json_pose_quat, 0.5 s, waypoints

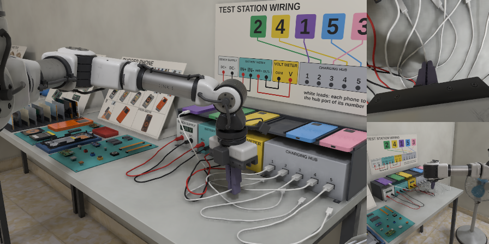R 696 -214 33, 9 -4 -99, -41 -91 0, 2. Camera -11 -479 407, 84 47 -27, 49 -87 -1
{"arm": {"position": [0.696, -0.214, 0.033], "rotation": [0.010, 0.976, -0.210, 0.049], "gripper": 0.002}}

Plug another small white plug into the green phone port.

{"arm": {"position": [0.629, -0.186, 0.046], "rotation": [0.010, 0.976, -0.210, 0.048], "gripper": 0.000}}
